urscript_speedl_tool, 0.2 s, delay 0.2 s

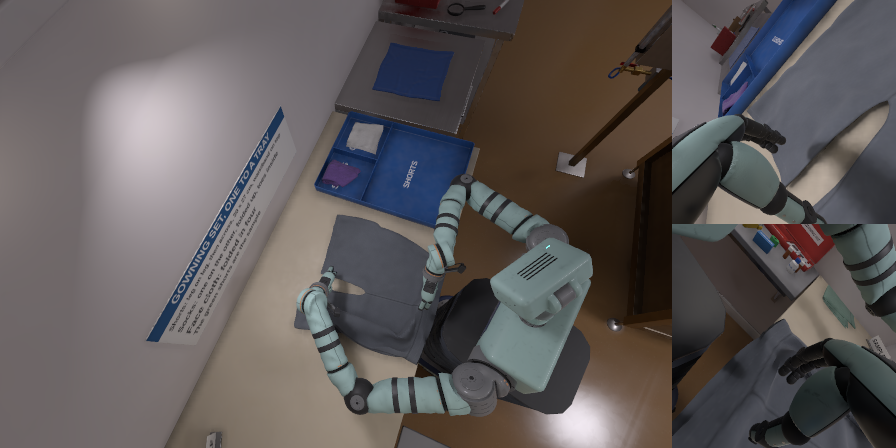R 201 1130 193, 1 100 0, -39 0 -92, 56, tips 13 5 104, 18 73 105, 4 73 105. L -130 1132 243, -5 100 2, -30 0 -95, 80, tips 12 7 104, 18 -86 105, 3 -85 105. Base. Camera 1213, -9 92 39, 100 10 0

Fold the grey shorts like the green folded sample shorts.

speedl(in_tool([0.015, 0.042, 0.045, -0.02, -0.03, -0.04]), a=5) # right
rq_move(79) # right
set_thumb([0.000, 0.000, 0.000]) # right
set_index([0.000, 0.000, 0.000]) # right
set_middle([0.000, 0.000, 0.000]) # right
speedl(in_tool([-0.044, -0.029, 0.055, 0.04, 0.07, -0.10]), a=5) # left
rq_move(2) # left
set_thumb([0.000, 0.000, 0.000]) # left
set_index([0.000, 0.000, 0.000]) # left
set_middle([0.000, 0.000, 0.000]) # left
set_base([0.000, 0.000, 0.00])
